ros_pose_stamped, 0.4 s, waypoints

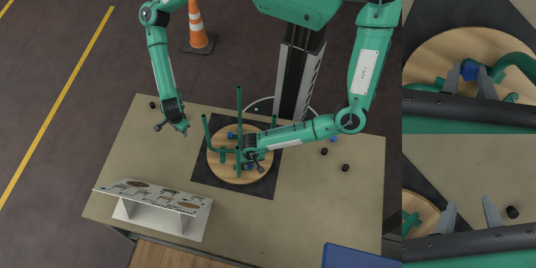R 515 -285 115, -1 1 -100, -14 -99 -1, 43. L 476 55 50, 1 -1 -100, 70 -71 1, 28. Base. Camera 1001 336 1431, -35 -35 -87, -55 83 -12
right_pose: {position: {x: 0.5148, y: -0.2853, z: 0.1151}, orientation: {x: -0.998, y: 0.068, z: 0.004, w: 0.003}}
right_gripper: {position: 0.0425}
left_pose: {position: {x: 0.4757, y: 0.0546, z: 0.0504}, orientation: {x: 0.925, y: 0.381, z: 0.004, w: 0.005}}
left_gripper: {position: 0.0285}
base: {forward: 0.0000, left: 0.0000, turn_left: 0.000}

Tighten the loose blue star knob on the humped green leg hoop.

right_pose: {position: {x: 0.5146, y: -0.2853, z: 0.1148}, orientation: {x: -0.998, y: 0.068, z: 0.004, w: 0.003}}
left_pose: {position: {x: 0.4759, y: 0.0543, z: 0.0500}, orientation: {x: 1.000, y: 0.013, z: -0.002, w: 0.003}}
left_gripper: {position: 0.0185}
base: {forward: 0.0002, left: 0.0005, turn_left: -0.001}
